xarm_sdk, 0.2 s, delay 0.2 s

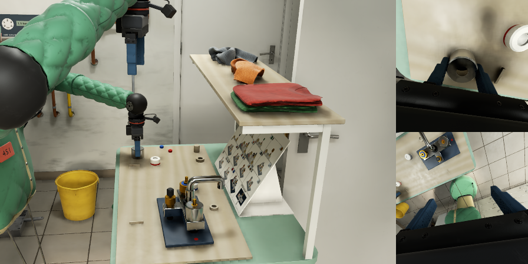R 537 -96 1376, 0 0 -100, 0 -100 0, 110. L 431 539 876, 0 0 -100, 18 -98 0, 53. Camera 712 -1147 1593, -2 94 -35, 100 3 3
right.set_servo_cartesian([537.5, -95.8, 1376.1, 179.9, 0.1, 0.0])
right.set_gripper_position(850)
left.set_servo_cartesian([430.6, 539.0, 876.4, -179.9, -0.2, 10.4])
left.set_gripper_position(407)

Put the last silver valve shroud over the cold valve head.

right.set_servo_cartesian([537.7, -95.7, 1375.9, 179.9, 0.2, 0.0])
left.set_servo_cartesian([432.0, 537.7, 887.6, -180.1, -0.1, 10.3])
left.set_gripper_position(379)
